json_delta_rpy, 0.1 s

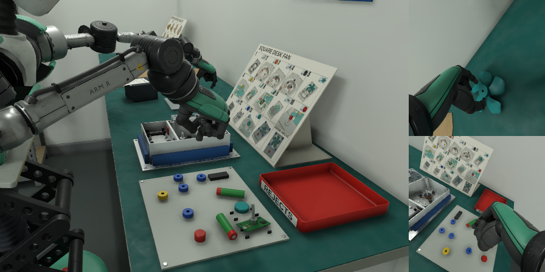R 463 -302 165, -4 30 -95, 99 11 -1, 0, tips 21 44 80, 18 48 125, 6 43 74, -10 40 67, -22 39 60. L 737 485 35, -1 28 -96, -100 2 2, 30, tips 15 -15 124, 15 -78 125, 7 -44 74, -10 -40 66, -21 -39 60. Base. Camera 288 -856 433, 29 86 -42, 95 -31 2

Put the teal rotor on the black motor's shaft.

{}
